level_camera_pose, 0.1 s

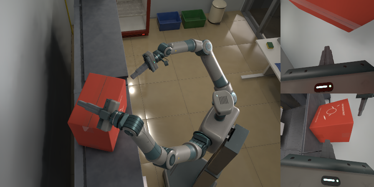R -28 1123 892, -75 25 -62, -36 -93 5, 0. L -247 890 556, -89 8 45, -33 57 -75, 0. Camera 2930, 1 82 57, 100 -1 0
R493781473425525438464407505000 L438723389411508545467557425000

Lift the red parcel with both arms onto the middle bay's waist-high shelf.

R481773468419506441477406523000 L436732374411517542481571432000
